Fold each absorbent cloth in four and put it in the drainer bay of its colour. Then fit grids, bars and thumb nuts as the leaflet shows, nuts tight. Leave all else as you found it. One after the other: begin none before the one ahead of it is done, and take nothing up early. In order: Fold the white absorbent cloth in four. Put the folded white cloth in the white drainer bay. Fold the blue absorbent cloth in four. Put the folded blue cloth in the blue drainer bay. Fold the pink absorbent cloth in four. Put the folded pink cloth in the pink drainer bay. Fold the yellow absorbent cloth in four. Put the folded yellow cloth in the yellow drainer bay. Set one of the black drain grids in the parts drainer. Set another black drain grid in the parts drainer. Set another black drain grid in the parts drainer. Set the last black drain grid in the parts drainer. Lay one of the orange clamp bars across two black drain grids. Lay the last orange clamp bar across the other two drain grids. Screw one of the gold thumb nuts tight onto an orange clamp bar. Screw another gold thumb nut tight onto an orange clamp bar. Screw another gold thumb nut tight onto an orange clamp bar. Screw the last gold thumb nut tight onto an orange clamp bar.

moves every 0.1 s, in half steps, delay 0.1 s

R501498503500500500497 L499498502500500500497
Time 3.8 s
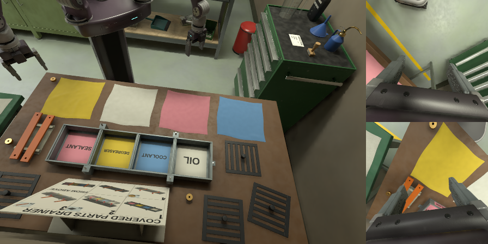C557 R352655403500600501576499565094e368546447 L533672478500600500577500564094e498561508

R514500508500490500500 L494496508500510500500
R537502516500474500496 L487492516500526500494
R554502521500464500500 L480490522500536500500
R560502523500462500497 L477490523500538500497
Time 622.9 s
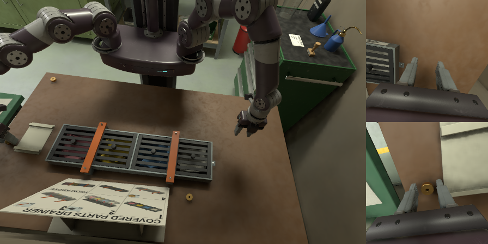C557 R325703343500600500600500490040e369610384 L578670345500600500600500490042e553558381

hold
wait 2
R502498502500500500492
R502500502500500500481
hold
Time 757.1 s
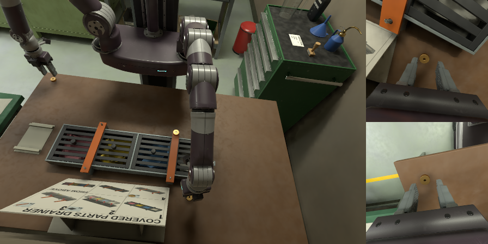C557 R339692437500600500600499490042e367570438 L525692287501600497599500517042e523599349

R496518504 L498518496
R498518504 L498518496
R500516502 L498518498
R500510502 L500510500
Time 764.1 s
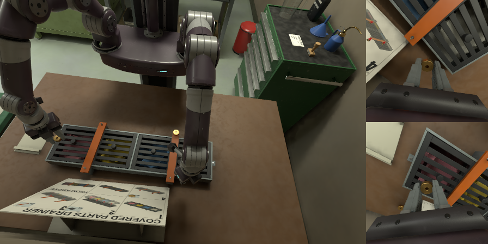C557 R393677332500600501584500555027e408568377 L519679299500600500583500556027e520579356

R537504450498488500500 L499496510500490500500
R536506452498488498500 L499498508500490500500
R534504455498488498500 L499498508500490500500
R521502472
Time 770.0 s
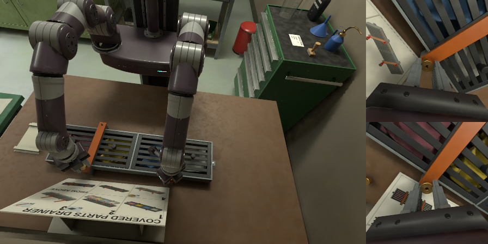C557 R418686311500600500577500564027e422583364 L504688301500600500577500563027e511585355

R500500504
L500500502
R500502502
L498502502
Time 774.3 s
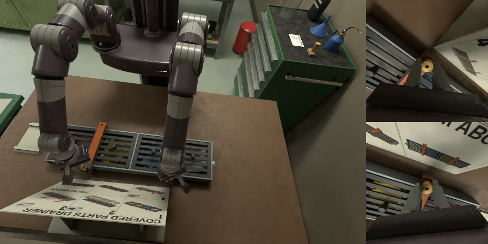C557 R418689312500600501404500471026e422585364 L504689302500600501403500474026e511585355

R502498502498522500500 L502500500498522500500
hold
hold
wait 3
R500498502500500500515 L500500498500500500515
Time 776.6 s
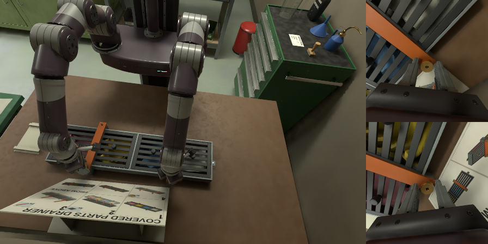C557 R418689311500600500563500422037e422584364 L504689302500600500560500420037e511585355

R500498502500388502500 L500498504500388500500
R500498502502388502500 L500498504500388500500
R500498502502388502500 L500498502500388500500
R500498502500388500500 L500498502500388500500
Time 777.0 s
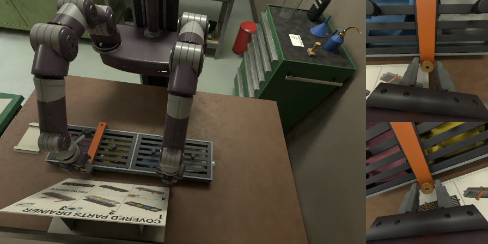C557 R418689311500600500600500493037e422585364 L504689302500600500599500489037e510585355

R500498502500388500500 L500496502500388500500
R500498504500388500500 L500496504500386500500
R500498504500386502500 L500498502500388500500
R500498502500388502500 L500498502500388500500
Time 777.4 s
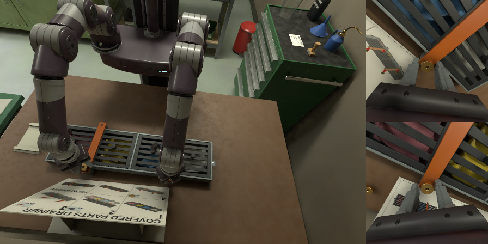C557 R418689312500600500574500568037e422584364 L503689302501600500576499565037e510585355

R500498502500388500500 L500498502498388500500
R500498502500388500500 L500498502498388500500
R500498502500388502500 L500498504500388500500
R500498502500386502500 L500498502500386500500
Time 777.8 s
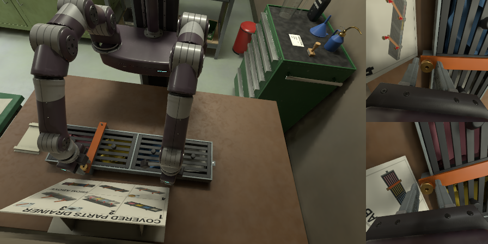C557 R418689311500600500501500600037e422584364 L503689302500600500504500600037e510585355

R500498502500388500500 L500498502500388500500
R500498502500388500500 L500498502500388500500
R500498502500388500500 L500498502500388500500
R500498504500396500500 L500498502498396500500
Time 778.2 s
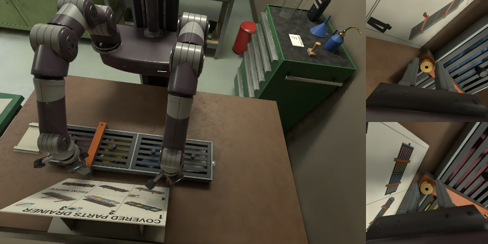C557 R418689311500600500427500569037e422584364 L503689302500600501430499571037e511585355

R500498504500434500500 L500498502498434500500
R500498502500474500500 L500498502500474500500
hold
L500498502
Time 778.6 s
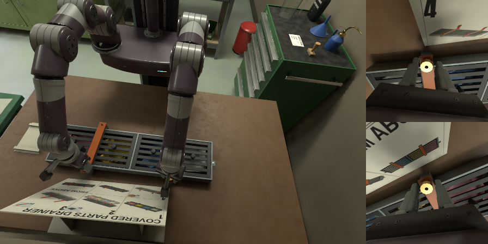C557 R418689311500600501406500534037e422585364 L503689302500600500407499538037e511585355

R500498502498502500481 L500498502500502500481
R502496502
L500498504
hold
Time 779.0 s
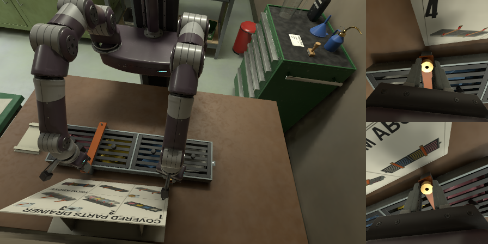C557 R418689311500600500406500535026e422584364 L504689302500600501408500538027e511585355

R502498504500500500500
R502498504500500500490
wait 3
R502498504500506500500 L500498504500506500500
R502498504500538500500 L500498504500538500500
R502500504500576500500 L500498504500576500500
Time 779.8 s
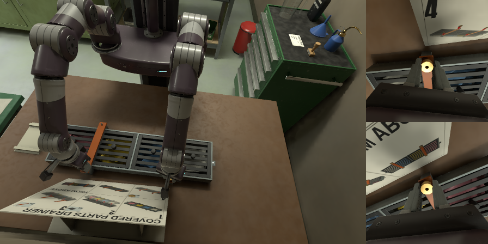C557 R418689311500600500408500539026e422584364 L504689302500600501409500542026e511585355

R502500504500600500500 L500498504500600500500
R502500504500612498500 L500498504500610500500
R502500504500614498500 L500498504500614500500
R502500504500616498500 L500498504500616500500
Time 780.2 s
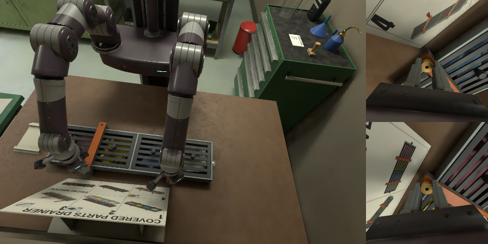C557 R418689311500600500456500590026e422584364 L504689302500600501459500591026e511585355

R502500504500616498500 L500498504500616500500
R502500504500614498500 L500498504500612502500
R502500504498614500500 L500498504500612502500
R502500504498616500500 L500498504500614500500
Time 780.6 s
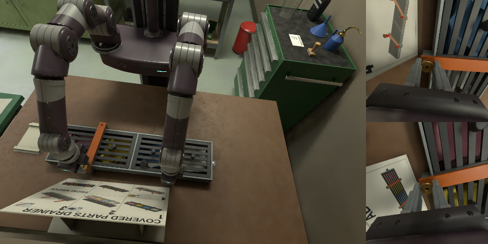C557 R418689311500600500537500593026e422584364 L504689302500600500541500591026e511585355

R502500504500614498500 L500498504500614500500
R502500504500616498500 L500498502500614500500
R502500504500616498500 L500498502500614500500
R502500504500614498500 L500498502500614500500
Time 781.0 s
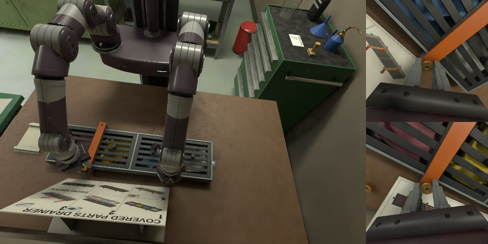C557 R418689311499600500593501536026e422585364 L504689302501600500595499532026e511585355

R502500504498616498500 L500498502500616500500
R502500504498614498500 L500498502500612500500
R502500504500614498500 L500498502500612500500
R502500504500616498500 L500498502500614500500
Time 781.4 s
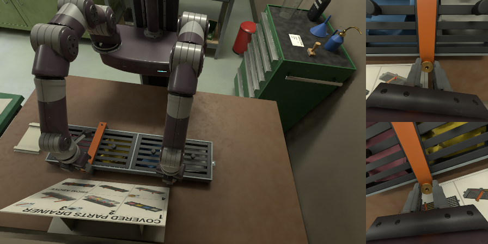C557 R418689311499600500589501455026e422585364 L504689302500600500588499452026e511585355

R502500504500614498500 L500498502500614500500
R502500504500616498500 L500498502500616500500
R502500504498614498500 L500498502500614500500
R502500504498614498500 L500498504500614500500
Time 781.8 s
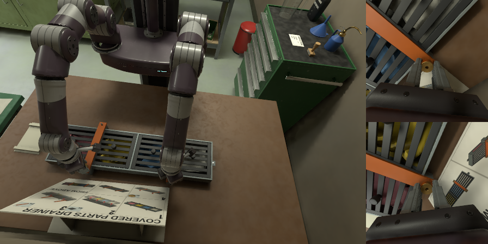C557 R418689311499600501528501404026e422585364 L504689302500600500524500403026e511585355

R502500504498616498500 L498498504500614500500
R502500504498616498500 L498498504500614500500
R502500504498614498500 L498498504500612500500
R502500504498614498500 L498498504500612500500
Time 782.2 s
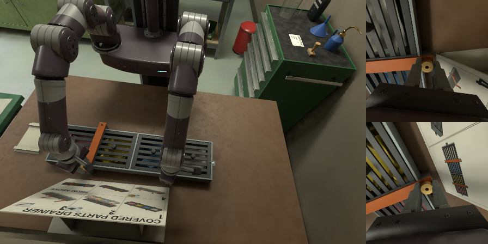C557 R418689311500600500448500414026e422585364 L504689302500600500445500416026e511585355

R502500504500616498500 L500498504500616500500
R502500504500608498500 L500498504500608500500
R502498504500570500500 L500498504500568500500
L500498504500526500500
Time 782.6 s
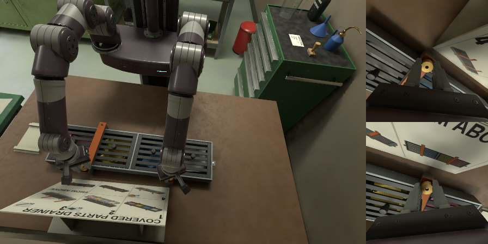C557 R418689311500600500403500475026e422585364 L504689302500600500402500479026e511585355

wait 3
L500496504
R502496504
R502494504
L500494504
R502492504
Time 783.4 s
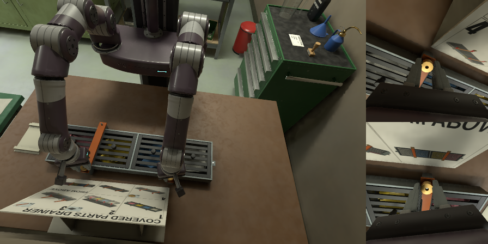C557 R418689311500600500402500480026e422584364 L504689302500600500401500484026e511585355

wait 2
R502494504 L500496504
R502496504 L500498504
hold
R502498504500500500515 L500498504500500500514
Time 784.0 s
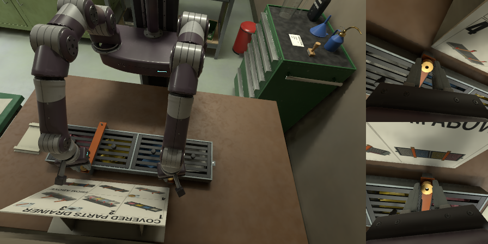C557 R418689311500600500402500480026e422584364 L504689302500600500401500484026e511585355

R502498504500500500511 L500498504500500500511
hold
hold
R498498500500492500500 L500500502500492500500
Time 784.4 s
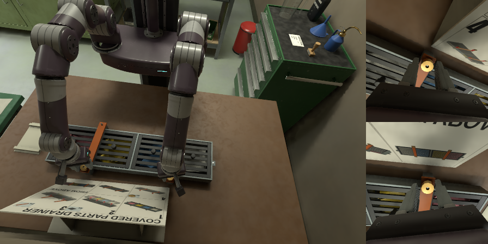C557 R418689312500600500402500480037e422585364 L504689302500600500401500484037e511585355

R500498500500454500500 L500498502500454500500
R500498502500414500500 L500498502500414500500
R500498504500392500500 L500498502500392500500
R500496502500388500500 L500498502500388500500
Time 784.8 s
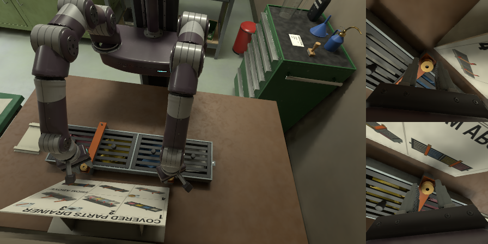C557 R418689312500600500424500435037e422585364 L504689302500600500422500438037e511585355

R500498502500386500500 L500498502500386500500
R500498502500388500500 L500498502500388500500
R500498502500388500500 L500498502500386500500
R500498502500388502500 L500498502500388500500
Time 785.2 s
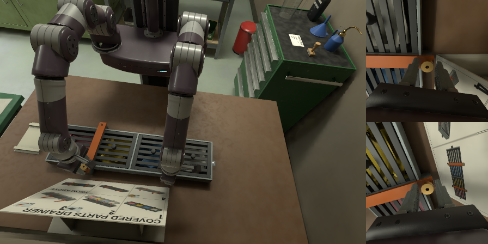C557 R418689311500600500496500400037e422585364 L504689302500600500493500400037e511585355

R500498502500386502500 L500498502500388500500
R500498502500388500500 L500498502500388500500
R500498502502390500500 L500498502500388500500
R500498504500388502500 L500498502500388500500
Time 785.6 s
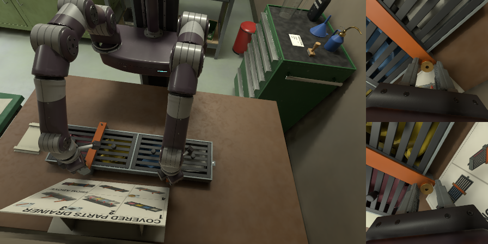C557 R418689311500600500570500429037e422585364 L504689302500600500568499427037e511585355

R500498502500388502500 L500498502500388500500
R500498502500388500500 L502496504500388500500
R500498502502388500500 L502498504500388500500
R500498502500388502500 L500498502500388500500
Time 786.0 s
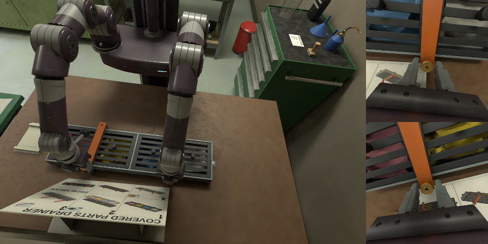C557 R418689311500600500600500502037e422585364 L504689302501600500600499499037e511585355

R500498502500386502500 L500498502500386500500
R500498504500388500500 L500498502498388500500
R500496502500388500500 L500498502498388500500
R500496502500388500500 L500498502500388500500
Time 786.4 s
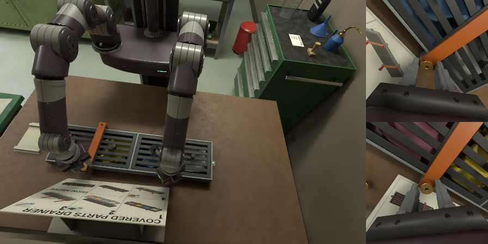C557 R418689311500600500567500575037e422584364 L504689302501600500569500572037e510585355

R500498502500386502500 L500498502500386502500
R500500502500388502500 L500498502500388500500
R500498502500386502500 L500498502500386500500
R500496502500386500500 L500498502500386500500
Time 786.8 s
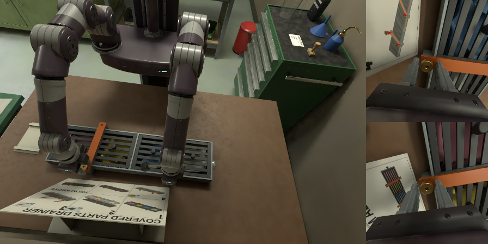C557 R418689311500600500491500600037e422585364 L504689302500600501494499600037e511586355

R500498504500388500500 L500498504498388500500
R500498504500388500500 L500498504500388500500
R500498502500388500500 L500498502500388500500
R500498502500394500500 L500498502500394500500
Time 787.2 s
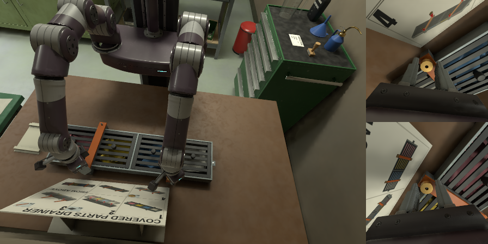C557 R418689311500600500421500562037e422585364 L504689302500600501423499564037e511586355

R500498502500432500500 L500498502500432500500
R500498502500474500500 L500498502500474500500
hold
R500498502498500500481 L500498502500500498481
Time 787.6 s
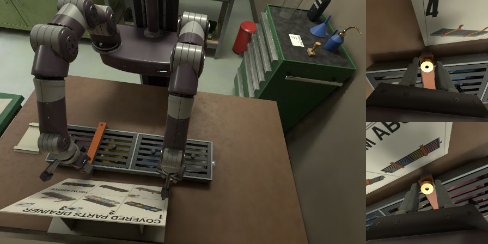C557 R418689311500600501406500535037e422585364 L504689302500600501407499538037e511586355

hold
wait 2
R500498502500500500490 L500498502498502500490
hold
L500498502500500500500
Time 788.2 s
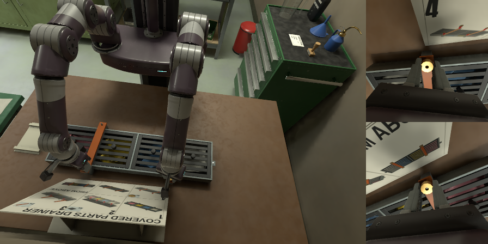C557 R418689311500600500406500535026e422585364 L504689302500600500408500539026e511586355

hold
R500498502500508500500 L500498502500508500500
R500498502500546500500 L500498502500546500500
R500498502500588500500 L500498502500586500500
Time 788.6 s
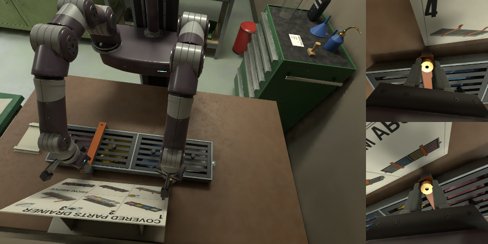C557 R418689311500600500408500540026e422585364 L504689302500600500410500543026e511586355

R500498502500608500500 L500498502500608500500
R500498502500612500500 L500498502500612500500
R500498502500612498500 L500498502500612500500
R500498502498614498500 L500498502500614500500
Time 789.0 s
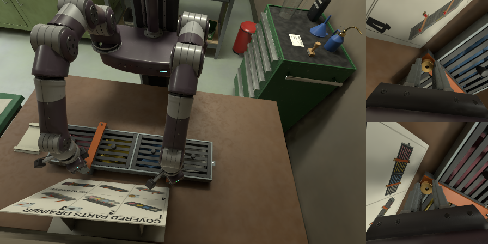C557 R418689311500600500462500593026e422585364 L504689302500600500466500594026e511586355

R500498502498612500500 L500498502500612500500
R500498502500614500500 L500498502500612500500
R500498504500612498500e500508498 L500498504500612500500e499498494
R500498504498614498500 L500498504500614500500
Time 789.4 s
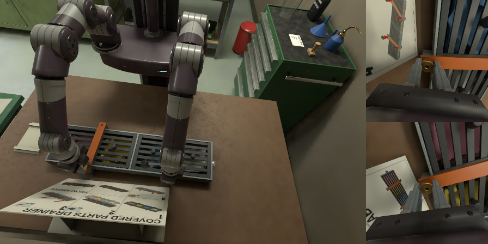C557 R418689311500600500542500591026e422585364 L504689302501600500545500589026e511585355

R500498504500612500500 L500498504500612500500
R500498504500612500500 L500498504500612500500
R500498504500612500500 L500498504500614500500
R500498504500612498500 L500498504500612500500
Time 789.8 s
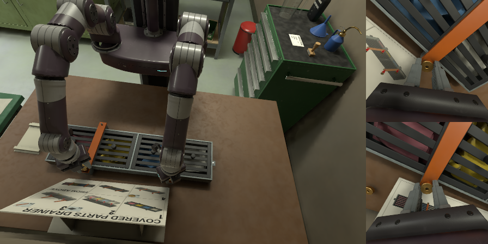C557 R418689311500600500595500532026e422585364 L504689302500600500596500529026e511585355

R500498504500614498500 L500498504500614500500
R500498504500614498500 L500498504500612500500
R500498504498612498500 L500498504500612500500
R500498504498612498500 L500498504500612500500
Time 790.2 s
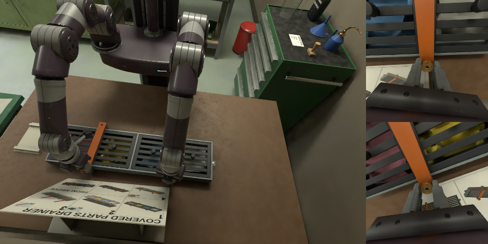C557 R418689311500600500588500452026e422585364 L504689302500600499586500449026e511585355

R500498504500612498500 L500498504500612500500
R500498504500612498500 L500498504500612500500
R500498504500614500500 L502498504500614500500
R500498504500612500500 L502498504500612500500
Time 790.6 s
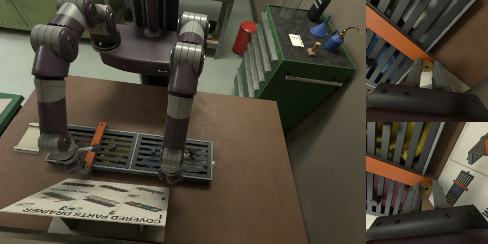C557 R418689311500600500526500403026e422585364 L504689302500600500522500402026e511585355

R500498504498612500500 L502498502500612500500
R500498504498612500500 L502498502500612500500
R500498504498612500500 L502498502500612500500
R500498504500614500500 L502498502498614500500
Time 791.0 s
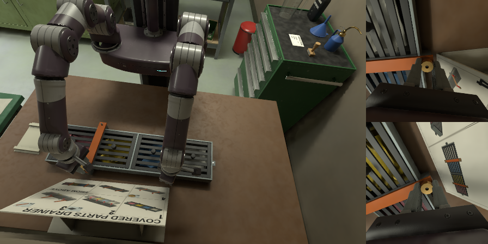C557 R418689311500600500447500415026e422585364 L504689302499600500444500417026e511585355

R500498502500612500500 L502498502498612500500
R500498502500604500500 L500498502498604500500
R500498502498568500500 L500498502500568500500
R500498502498528500500 L500498502500528500500
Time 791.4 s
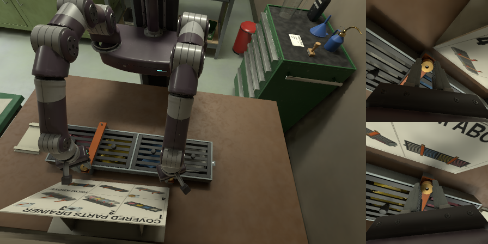C557 R418689311500600501403500475026e422585364 L504689302500600500402500479026e511585355

hold
hold
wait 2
R500498502500498500514 L500498502498500500514
R500498502500498500511 L500498502498500500511
